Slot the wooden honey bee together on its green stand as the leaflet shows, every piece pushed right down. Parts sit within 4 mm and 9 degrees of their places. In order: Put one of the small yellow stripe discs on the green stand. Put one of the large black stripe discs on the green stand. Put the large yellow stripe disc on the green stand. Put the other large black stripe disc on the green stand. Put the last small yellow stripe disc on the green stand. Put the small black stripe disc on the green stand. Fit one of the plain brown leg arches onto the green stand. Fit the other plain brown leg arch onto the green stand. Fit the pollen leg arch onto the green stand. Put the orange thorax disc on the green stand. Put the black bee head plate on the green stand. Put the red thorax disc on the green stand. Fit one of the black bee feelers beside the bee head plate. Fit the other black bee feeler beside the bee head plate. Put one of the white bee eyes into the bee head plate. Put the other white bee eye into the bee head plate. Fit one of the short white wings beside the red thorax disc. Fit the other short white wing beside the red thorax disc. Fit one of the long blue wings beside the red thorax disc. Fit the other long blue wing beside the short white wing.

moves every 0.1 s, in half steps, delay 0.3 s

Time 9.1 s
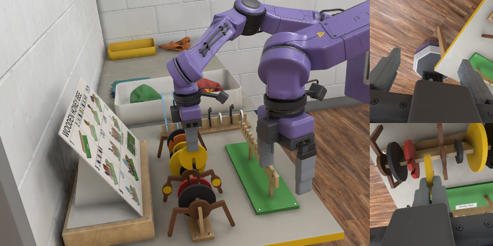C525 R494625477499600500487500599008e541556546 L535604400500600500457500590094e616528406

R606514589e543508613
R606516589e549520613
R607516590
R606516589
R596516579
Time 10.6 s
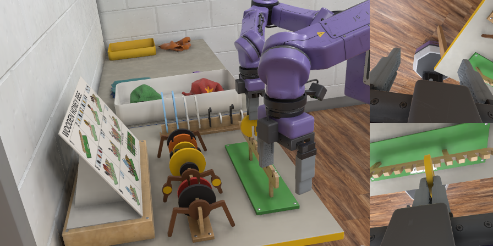C525 R539628518500600500487500599008e563564598 L535604401500600500457500590094e616528406

hold
R500508500
R500516500
R500530500
R500542500
R500550500
R500552500
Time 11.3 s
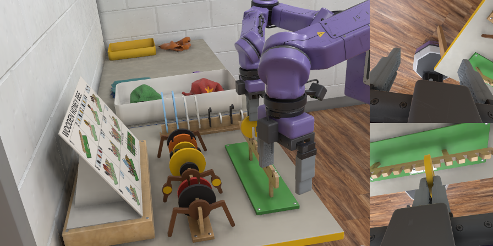C525 R539629518500600500487500599008e563564598 L535604401500600500457500590094e616528406

R502548501
R500540500e494510498
R500534500e494512495
R500534500
R502532501
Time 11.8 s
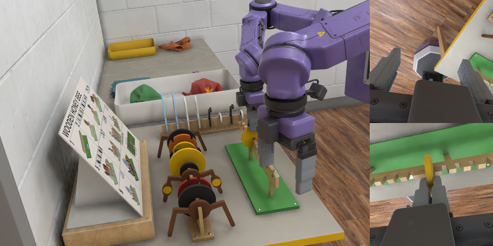C525 R539638518500600500487500599008e562565596 L535604401500600500457500590094e616528406

R502532501
R500526500
R500518500500502497500
hold
hold
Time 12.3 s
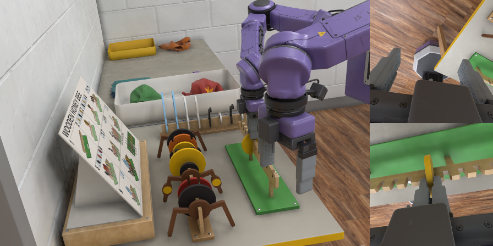C525 R539644518499600500487500599008e561567596 L535604401500600500457500590094e616528406

hold
R500506500
R500502500501500498510
R500500500501500498507
R500498500
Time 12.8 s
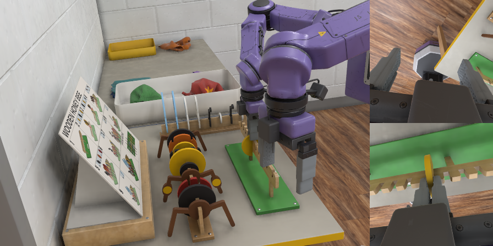C525 R539645518500600500488500599008e560567595 L535604401500600500457500590094e616528406

hold
hold
hold
hold
R497468498
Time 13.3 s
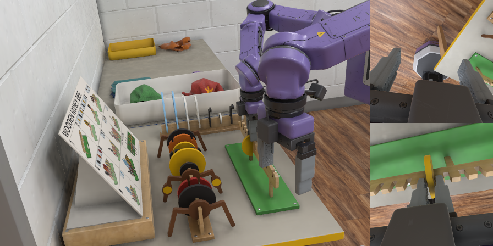C525 R539645518500600501488499599015e560567595 L535604401500600500457500590094e616528406

R490440490
R470426464
R450436435e453448434
R431456410
R421474397500500500506
R418486391
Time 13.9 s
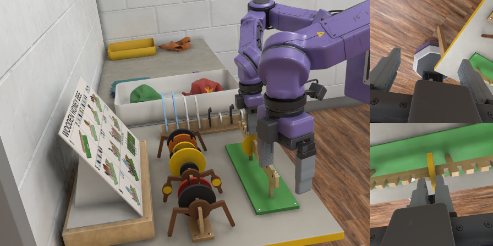C525 R538637516500600500488500599015e560564594 L535604401500600500457500590094e616528406

R418490391e447478384
R419492393e454492384
R418494391e461502385
R418494391e468508380
R417496393498500503500e475514378
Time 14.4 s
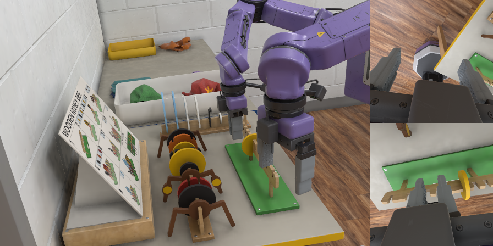C525 R522631496501600501488499599021e547554572 L535604401500600500457500590094e616528406

R417498393e483524377
R417504396e491532370
R423524401e496552367
R430548411
R452570439
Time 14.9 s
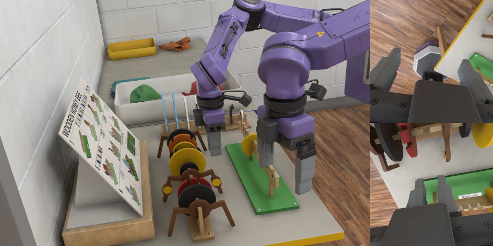C525 R504630471501600501488499599021e541557540 L535604401500600500457500590094e616528406

R471578466
R487568490
R494550501
R499532502
R499520502
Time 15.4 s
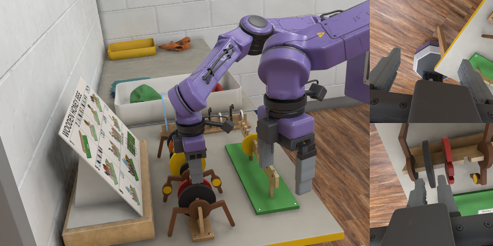C525 R493639456501600500488500599021e542567522 L535604400500600500457500590094e616528406

hold
hold
hold
hold
R500500500500500500479
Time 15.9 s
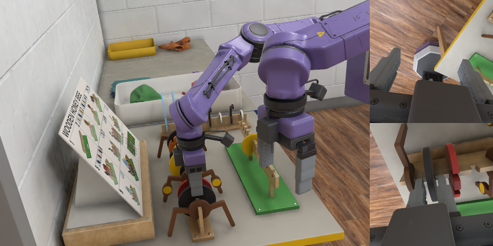C525 R493646456500600500488500599021e542571521 L535604401500600500457500590094e616528406

hold
hold
hold
R500484500
R500452500
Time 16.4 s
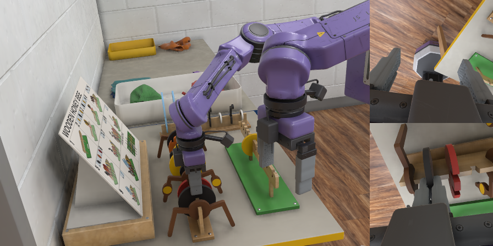C525 R493646456500600500488500599008e542571521 L535604401500600500457500590094e616528406

R500416500e500464516
R502388501
R510380513
R524384534
R543408562
R560438588e501440621
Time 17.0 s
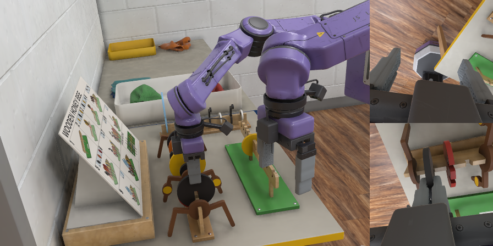C525 R493635456500600500488500599008e542566523 L535604401500600500457500590094e616528406

R572466606e506456637
R578486611e513472641
R580494612e523480635
R580500612e529490630
R580500612e537498627
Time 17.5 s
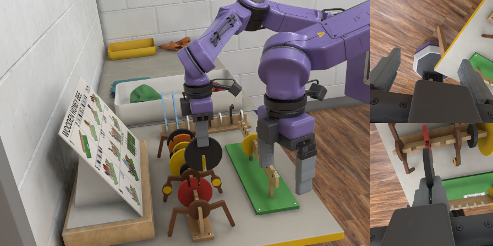C525 R501618469499600500488500599008e542552542 L535604401500600500457500590094e616528405

R581500613e544508624
R581500613e551520622
R581500613
R580502612
R580504612
